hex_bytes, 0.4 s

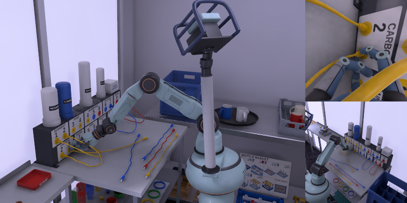R -429 854 1573, -80 60 -9, -52 -60 60, 29, tips 0 28 102, 17 10 146, -17 10 146. Base. Camera 889, 1 33 94, 100 -2 0

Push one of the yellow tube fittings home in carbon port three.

8027CE7C994074D83BCDE800800800800800800800800800800800800
